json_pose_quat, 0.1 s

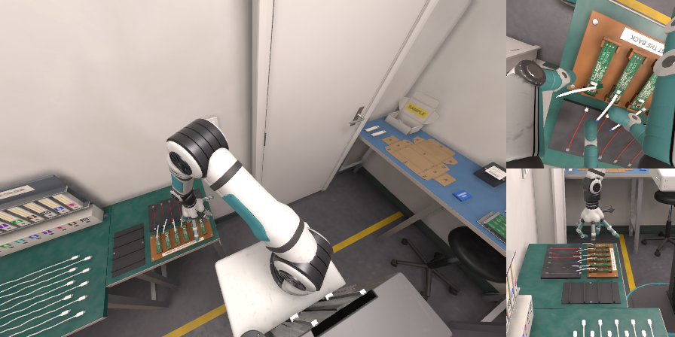R 473 256 869, -2 -4 -100, 54 84 -4, 54, tips 0 -42 144, 113 -37 129, 18 25 134, -18 26 134, -113 -37 129. Base. Camera 12 158 1731, 58 -26 -77, -40 -92 0
{"arm": {"position": [0.473, 0.256, 0.869], "rotation": [0.005, -0.284, -0.959, 0.020], "gripper": 0.054, "thumb": [0.000, -0.042, 0.144], "index": [0.113, -0.037, 0.129], "middle": [0.018, 0.025, 0.134], "ring": [-0.018, 0.026, 0.134], "little": [-0.113, -0.037, 0.129]}, "base": [0.000, 0.000, 0.000]}

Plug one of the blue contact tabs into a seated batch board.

{"arm": {"position": [0.469, 0.262, 0.870], "rotation": [0.002, -0.366, -0.931, 0.008], "gripper": 0.035, "thumb": [0.000, -0.032, 0.134], "middle": [0.012, 0.017, 0.133], "ring": [-0.012, 0.017, 0.132], "little": [-0.112, -0.037, 0.129]}}
